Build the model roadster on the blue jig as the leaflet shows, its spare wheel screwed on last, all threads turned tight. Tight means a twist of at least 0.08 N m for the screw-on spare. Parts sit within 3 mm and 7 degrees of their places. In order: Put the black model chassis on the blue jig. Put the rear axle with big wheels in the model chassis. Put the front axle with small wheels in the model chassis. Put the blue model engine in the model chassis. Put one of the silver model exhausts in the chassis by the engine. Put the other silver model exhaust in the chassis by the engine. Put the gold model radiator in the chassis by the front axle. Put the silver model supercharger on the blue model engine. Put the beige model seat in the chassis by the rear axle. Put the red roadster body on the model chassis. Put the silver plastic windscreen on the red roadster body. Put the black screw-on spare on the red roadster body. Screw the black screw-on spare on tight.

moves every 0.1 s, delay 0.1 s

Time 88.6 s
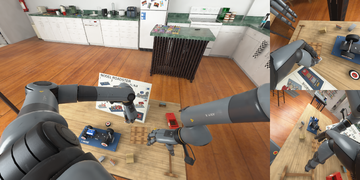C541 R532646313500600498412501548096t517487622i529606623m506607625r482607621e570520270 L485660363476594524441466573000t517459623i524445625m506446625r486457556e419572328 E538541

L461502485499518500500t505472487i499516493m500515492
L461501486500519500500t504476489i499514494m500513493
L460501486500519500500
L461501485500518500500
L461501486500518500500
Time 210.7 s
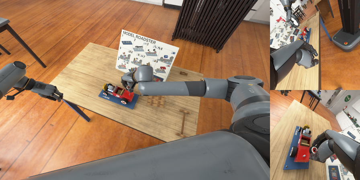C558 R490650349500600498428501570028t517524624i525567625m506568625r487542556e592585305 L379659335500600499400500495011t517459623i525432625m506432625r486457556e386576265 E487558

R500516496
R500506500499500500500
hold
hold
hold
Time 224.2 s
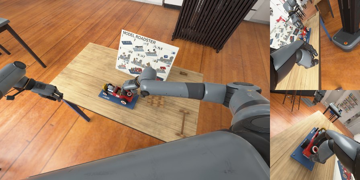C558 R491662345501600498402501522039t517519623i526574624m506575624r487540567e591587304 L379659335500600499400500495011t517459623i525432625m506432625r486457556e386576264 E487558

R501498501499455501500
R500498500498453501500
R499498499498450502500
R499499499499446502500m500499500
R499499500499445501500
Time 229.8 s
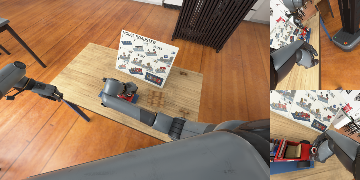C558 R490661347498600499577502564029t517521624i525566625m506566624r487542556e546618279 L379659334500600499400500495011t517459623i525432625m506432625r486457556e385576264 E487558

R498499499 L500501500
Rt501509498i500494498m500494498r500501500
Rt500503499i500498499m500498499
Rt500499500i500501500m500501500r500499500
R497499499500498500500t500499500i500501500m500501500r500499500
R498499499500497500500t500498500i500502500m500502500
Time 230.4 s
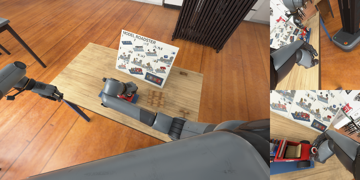C558 R490661347499600499577501564031t517520624i525568625m506568625r487542556e546618279 L379659335500600499400500495011t517459623i525432625m506432625r486457556e386576264 E487558

R498500499500494500500t500497500i500502500m500502500
R499500499500489500500t500495500i501506500m500506500r500500502
R500500500500472501500t500498500i501507500m500506500r500499505e532500503
R500500500500454501500t500501500i500505500r500499505
R501500499500446500500i500501500m500501500r500499506
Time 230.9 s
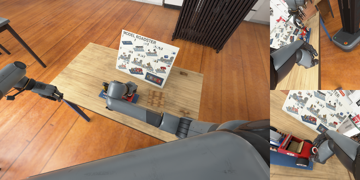C558 R490661347498600499552502586042t516516624i526575625m506575625r487541559e554618280 L379659335500600499400500495011t517459623i525432625m506432625r486457556e386576265 E487558

R502500499500445500500r500500506e559484511 L501499500
R502500499500445501500t500501500
R501500499499444501500r500500503
R500499498499444501500e542461527
R501499499500445501500
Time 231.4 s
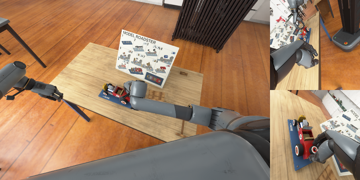C558 R490662346500600498451502587040t517518624i526575625m506575625r487540566e583608286 L379659335500600499400500495011t517459623i525432625m506432625r486457556e386576265 E487558

R502499500499450501500
R501499500499454502500
R501499501499457502500
R502499502499460501500
R502498502499462501500
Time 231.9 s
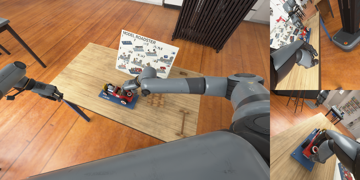C558 R491662345500600498401501517040t517518624i526575625m506575625r487540567e591584306 L379659335500600499400500495011t517459623i525432625m506432625r486457556e386576264 E487558

R501499501499460501500
R500499499499456501500
R499498499499453501500
R500498500499449501500
R499498500498446501500
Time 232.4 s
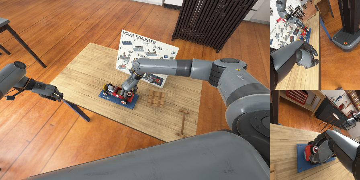C558 R492662345500600498420499440040t517518624i526575625m506575625r487540567e578577318 L379659335500600499400500495011t517459623i525432625m506432625r486457556e386576264 E487558

R499499500498445501500
R499499500499444501500e445497508
R499499500500444501500
R499498500500444501500
R500499500500445501500e463494500
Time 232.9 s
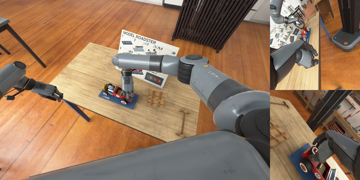C558 R493662345500600497512497401040t517518624i526575625m506575625r487540567e551578322 L379659335500600499400500495011t517459623i525432625m506432625r486457556e386576264 E487558

R499499501500451501500t500501500
R499499501500472500500
hold
hold
R500499500500499500500i500498500m500498500
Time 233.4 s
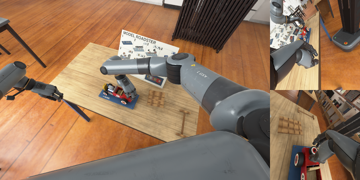C558 R492662346500600496563497422040t517518624i526575625m506575625r487540567e540576322 L379659335500600499400500495011t517459623i525432625m506432625r486457556e386576265 E487558

R500499499i499494500m500494500
Ri499494500
Ri499494500m500494500
Ri499493500m500494500
Ri499493500m500494500
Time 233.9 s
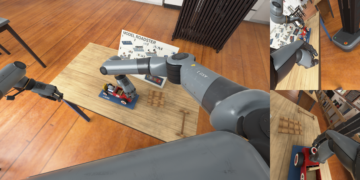C558 R492662346500600496563497423033t517518624i525568625m506568625r487540567e540576322 L379659335500600499400500495011t517459623i525432625m506432625r486457556e386576264 E487558

Ri499493500m500494500
Rt500505499i500497499m500498499
Rt501511498i500496498m500497498r500500498
Rt501516497i500494497m500496497r500500497
R500500500500501500500t501516497i499493497m500494497
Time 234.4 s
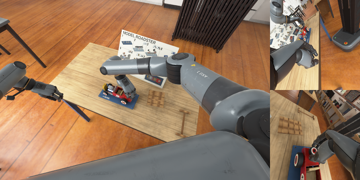C558 R492662346500600496563497423030t517519624i525565625m506565625r487540566e540576322 L379659335500600499400500495011t517459623i525432625m506432625r486457556e386576265 E487558

R500500500500517499500i499491498r500500497
R501500499500540499500m500493498r500500497
R501500499500553499500e530503502
R501500500500555498500r500500497
R501500500500556498500
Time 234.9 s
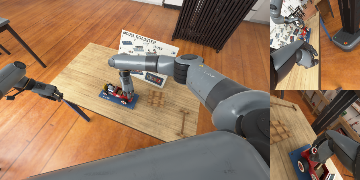C558 R492662345500600497518497402028t516520623i525564625m506565625r487540562e547578323 L379659335500600499400500495011t517459623i525432625m506432625r486457556e386576265 E487558

R502500500500556498500e555501494
R502500500501556499500r500501497
R502500500501556499500
R502500500500552499500e548495485
R502500500500547499500
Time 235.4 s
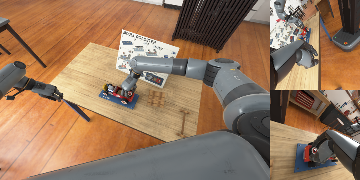C558 R492662345501600497417499444028t515520623i525564625m506566625r487541557e574579318 L379659335500600499400500495011t517459623i525432625m506432625r486457556e386576264 E487558

R503500500501544499500t504514498m500492497r500501499
R503500500501541499500e527503483
R502500499501538499500e522518476
R502500498501538499500
R502500498501541499500
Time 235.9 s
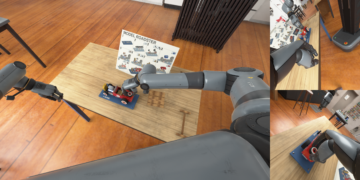C558 R491662345500600497402501520028t517521624i525566626m506566625r486542556e590580310 L379659335500600498400500495011t517459623i525432625m506432625r486457556e386576264 E487558

R502500498501543499500
R501500498501548499500
R501500499501553499500
R501500499501556499500
R501500500501557498500
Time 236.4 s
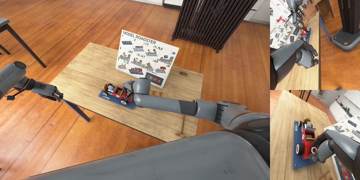C558 R490662346498600497445502584028t518522624i525566626m506566625r486542556e587603290 L379659335500600498400500495011t517459623i525432625m506432625r486457556e386576264 E487558

R500500500501556498500e447529483
R500499499500556498500
R499499499500556499500e441512496
R499499499500556499500
R498499498500541499500e454499501
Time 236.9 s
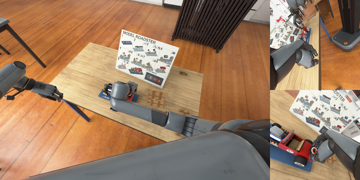C558 R490661347497600499556502583028t517521624i525565625m506565625r486542556e559617281 L379659335500600499400500495011t517459623i525432625m506432625r486457556e386576264 E487558

R497499497500518499500 L499500499
R497499498500504499500
R497499498
Rt501513497r500501500
Rt500506499i500496499m500496499
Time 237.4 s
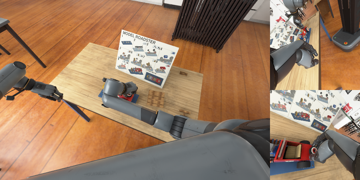C558 R490662347498600500577501564028t517521624i525565625m506566625r486542556e547617281 L379659334500600499400500495011t517459623i525432625m506432625r486457556e385576264 E487558

Rt500499500i500499500m500499500r500499500
Ri500501500m500501500r500499500 L500500500
R498499499499498500500t500498500i500501500m500501500
R498500499499495500500t500498500i500502500m500502500
R498500499500492500500t500496500i500502499m500503499
R499500499500479500500t500496500i501509499m500507499r500499504
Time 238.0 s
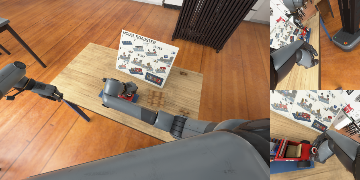C558 R490661347499600499575502567033t517519624i525568626m506569625r487542556e548617281 L379659335500600499400500495011t517459623i525432625m506432625r486457556e386576265 E487558

R499499499500460500500t500499500i501509499m500507499r500499505
R501499499500448500500t500502500i501506500r500500507e558492507 L501499500
R502500499500445501500i500501500m500501500r500499506
R502500499500445501500i500498500m500499500r500499505e557478513
R501500498500445501500t500501500m500498500
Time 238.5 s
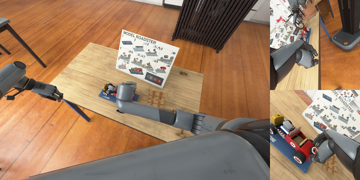C558 R490661346499600499510502599043t517518624i526577625m506577624r487541563e571614284 L379659335500600499400500495011t517459623i525432625m506432625r486457556e386576265 E487558

R500500499500445501500
R500500499499445501500r500500501e535456531
R501499500499448501500
R502499501499453501500
R502499501499457501500
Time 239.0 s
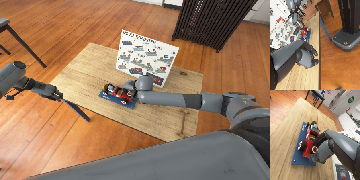C558 R491662345501600498420502560040t517518624i526575625m506575624r487540567e591594298 L379659335500600499400500495011t517459623i525432625m506432625r486457556e386576265 E487558

R502499501499461501500
R502499502499464501500
R501499501499464501500
R500498500499461501500
R500498500499458501500
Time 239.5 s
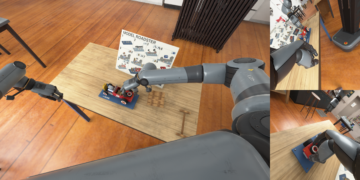C558 R492662345501600498400501491040t517518624i526575625m506575624r487540567e587573315 L379659335500600499400500495011t517459623i525432625m506432625r486457556e386576264 E487558

R500499500498454501500
R499499500498449501500
R499499499499445501500
R499499500499444501500e444500510
R500499500499445501500
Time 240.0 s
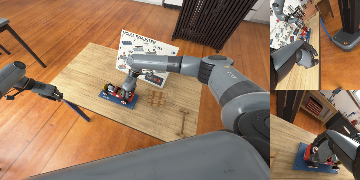C558 R492662345500600497446497416040t517518624i526575625m506575624r487540567e566578321 L379659335500600499400500495011t517459623i525432625m506432625r486457556e386576264 E487558

R500499500500445501500
R500499500501445501500e457495501
R499498501501444500500
R499498501500455500500t500501500
R499499500500477499500
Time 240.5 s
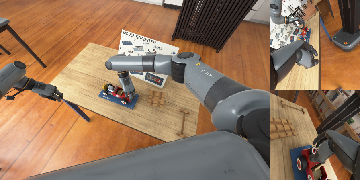C558 R492662346499600496546497411040t517518624i526575625m506575624r487540567e542576323 L379659335500600499400500495011t517459623i525432625m506432625r486457556e386576264 E487558

hold
hold
R501500500500500500500t499502499
R500500500
Rt500501500i499495500m500495500
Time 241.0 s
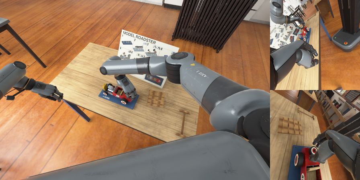C558 R492662346500600496563497422040t517518624i526575625m506575624r487540567e539576322 L379659335500600499400500495011t517459623i525432625m506432625r486457556e386576264 E487558

hold
Ri499494500m500495500
Ri499494500m500495500
Ri499494500m500495500
Ri499494500m500495500
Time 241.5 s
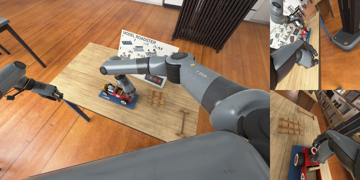C558 R492662346500600496563497422034t517518624i525568625m506569624r487540567e539576322 L379659335500600499400500495011t517459623i525432625m506432625r486457556e386576264 E487558

Ri499494500m500495500
Rt500507499i500497499m500498499
Rt501514498i500495498m500496498r500500497
Rt501520496i499492497m500494497
R500500500500510500500r500500497
R501500499501532499500t501519496i499490497m500491497r500500497
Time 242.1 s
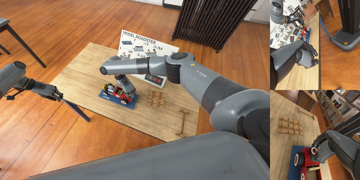C558 R492662346500600496563497422028t517520624i525565625m506566624r487540565e539576322 L379659335500600499400500495011t517459623i525432625m506432625r486457556e386576264 E487558

R501500499500548498500r500500497e524502501
R501500499500553499500t502519496r500500497
R501500500500554499500
R502500500500555499500t504519496r500500497e550501498
R502500500500555498500
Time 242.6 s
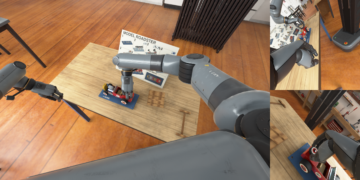C558 R492662345500600497485497401028t515521624i525564625m506566624r487540561e554578323 L379659335500600499400500495011t517459623i525432625m506432625r486457556e386576264 E487558

R502500500500554498500
R502500500500552499500r500501498e549494488
R502500500501549499500
R503500500501546499500
R503500499501541499500i499489497r500502499
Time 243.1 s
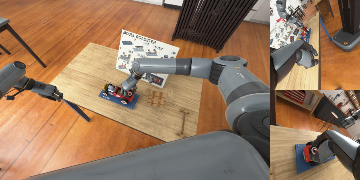C558 R491662345501600497409500459028t516521624i525565625m506566625r487541557e580575318 L379659335500600498400500495011t517459623i525432625m506432625r486457556e386576264 E487558

R502500499501537499500e524506484
R502500498500535500500
R502500498500537500500e517534469
R501500498501539499500
R501500498501542499500
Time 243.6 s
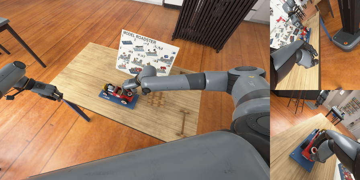C558 R491662345500600496403501523028t516522624i525566625m506567625r486543556e592581307 L379659334500600498400500495011t517459623i525432625m506432625r486457556e386575264 E487558

R501500498501548499500
R501500499501553498500
R501500500501555498500e466542471
R501500499501552499500
R500499499501543499500
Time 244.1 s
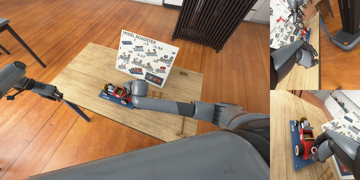C558 R490662346498600497466502594028t517522624i525565625m506566625r486543556e583606289 L379659335500600498400500495011t517459623i525432625m506432625r486457556e386576264 E487558

R499499499500536499500e464516493
R499499499500533499500
R499499499500532499500
R499499499499532499500
R498499499499532499500e465503500
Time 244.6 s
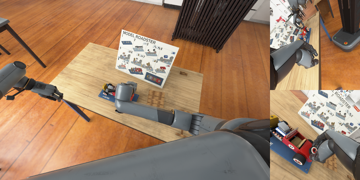C558 R490662347498600499535501594028t517521624i525565625m506566625r486543556e564616283 L379659335500600499400500495011t517459623i525432625m506432625r486457556e386576264 E487558

R498499499500532499500
R498499498500528500500e470499502
R498499498499516500500
Rt507517496m500489496
hold
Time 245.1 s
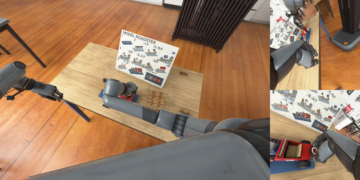C558 R490662347498600499576502565027t513522623i525564625m506567625r486543556e549616283 L379659335500600498400500495011t517459623i525432625m506432625r486457556e386576264 E487558

R498499498500500500500
hold
Rt509518496
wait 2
Rt505512498i499493498m500493497
Rt501503500i500498500m500498500
Rt499499500i500501500m500501500
Rt499499500i500501500m500501500
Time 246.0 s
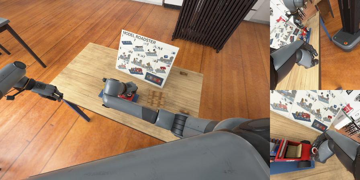C558 R490662347498600500576502565029t515521624i525565625m506568625r486543556e549616283 L379659335500600498400500495011t517459623i525432625m506432625r486457556e386576264 E487558

Rt500498500i500502500m500501500
Rt500497500i500502500m500501500
Rt501494499i501509499m500506499r500499502
Rt501495500i501512499m500509499r500498506
Rt502498500m500508499r500498508
Ri500504500m500503500r500498506
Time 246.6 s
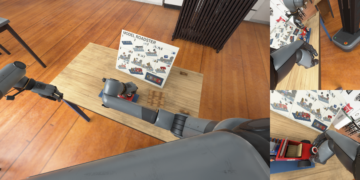C558 R490662347498600499576502565042t515516623i526574625m506575625r487542558e548616283 L379659335500600499400500495011t517459623i525432625m506432625r486457556e386576264 E487558

Ri500499500r500499505
Rt501501500m500498500r500500503
Rm500499500
hold
hold
R500485500
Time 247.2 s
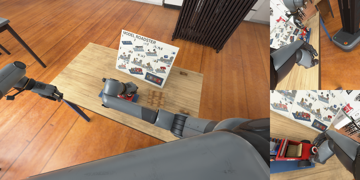C558 R490662347498600499576502565045t517516624i526577625m506577624r487540566e548616283 L379659335500600499400500495011t517459623i525432625m506432625r486457556e386576264 E487558

R501471500
R505463501
R510462503e491504490
R521467507e489507481
R532475511e499506484
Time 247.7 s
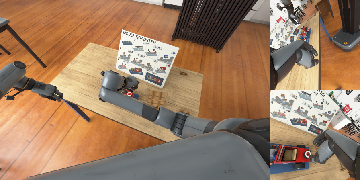C558 R492646348498600499576502565045t517516624i526577625m506577624r487540566e547617282 L379659335500600498400500495011t517459623i525432625m506432625r486457556e386576264 E487558

R541485514
R547494514
R550498510
R550499503
R549500494
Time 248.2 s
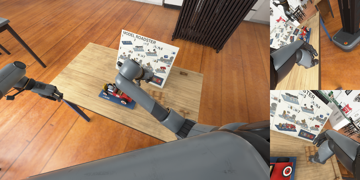C558 R514639354498600499576502565045t517516624i526577625m506577624r487540566e555619276 L379659335500600498400500495011t517459623i525432625m506432625r486457556e386576264 E487558

R546500486
R539500483e529500477
R530500485e524499481
R516500491
hold
